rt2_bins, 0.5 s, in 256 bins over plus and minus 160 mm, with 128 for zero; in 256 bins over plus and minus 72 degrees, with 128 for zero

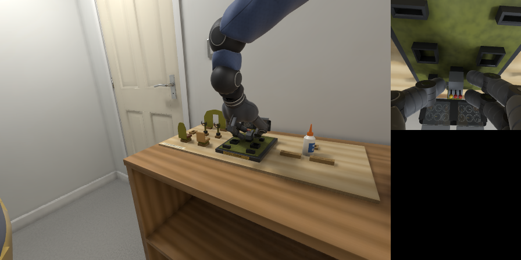R 771 -172 59, 65 -2 -76, 4 100 1, 28, tips 0 -26 177, 15 25 179, -15 24 178. Base. Camera 170 -375 277, 77 56 -30, 57 -82 -7

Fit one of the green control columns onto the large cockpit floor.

0 129 137 163 122 133 136 208 128 128 128 128 128 128 128 128 128 128 128 128
